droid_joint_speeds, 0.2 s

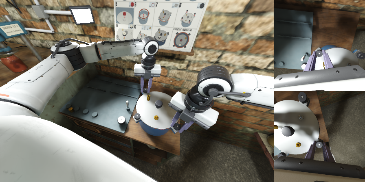R joints 98 25 -98 114 -85 83 105, 368 -58 169, 0 0 -100, -31 -95 0, 28. L joints 89 30 -88 84 90 -92 -106, 521 151 167, -1 0 -100, 36 -93 0, 28. Torso joints 318. Base. Head 25 46. Camera 142 33 568, 63 29 -72, 42 -91 0

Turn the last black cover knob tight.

[0.04, -0.02, -0.04, -0.02, 0.04, -0.03, 2.14, 0.88, 0.05, -0.01, -0.08, 0.00, 0.04, 0.03, -2.12, 0.88, 0.000, 0.000, 0.000, 0.00, 0.00, 0.00]
